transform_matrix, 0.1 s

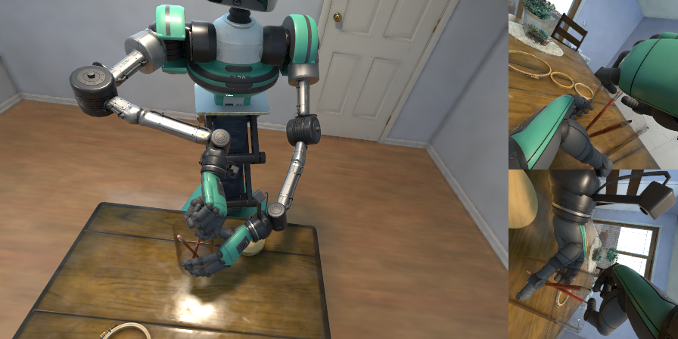R 596 -171 159, 41 -72 -56, 87 50 0, 5, tips 18 33 107, 18 61 108, 7 44 73, -10 40 66, -22 39 59. L 581 -163 78, -33 -89 -31, -94 35 1, 94, tips 15 11 123, 21 -98 126, 3 -98 126, -13 -97 122, -27 -96 107. Camera 967 -151 688, -72 21 -67, 19 98 11
right matrix: -0.283 0.865 0.414 0.596 0.486 0.502 -0.716 -0.171 -0.827 -0.002 -0.562 0.159; gripper: 0.005; thumb: 0.018 0.033 0.107; index: 0.018 0.061 0.108; middle: 0.007 0.044 0.073; ring: -0.010 0.040 0.066; little: -0.022 0.039 0.059
left matrix: -0.100 -0.938 -0.332 0.581 -0.294 0.346 -0.891 -0.163 0.951 0.008 -0.310 0.078; gripper: 0.094; thumb: 0.015 0.011 0.123; index: 0.021 -0.098 0.126; middle: 0.003 -0.098 0.126; ring: -0.013 -0.097 0.122; little: -0.027 -0.096 0.107

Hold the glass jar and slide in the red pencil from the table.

right matrix: -0.283 0.865 0.414 0.596 0.486 0.502 -0.716 -0.171 -0.827 -0.001 -0.562 0.159; thumb: 0.018 0.032 0.106; middle: 0.007 0.044 0.074; little: -0.022 0.039 0.060
left matrix: -0.103 -0.938 -0.331 0.581 -0.295 0.346 -0.891 -0.163 0.950 0.006 -0.312 0.078; gripper: 0.079; thumb: 0.016 0.003 0.125; index: 0.021 -0.093 0.127; middle: 0.003 -0.096 0.125; ring: -0.013 -0.096 0.122; little: -0.028 -0.095 0.106
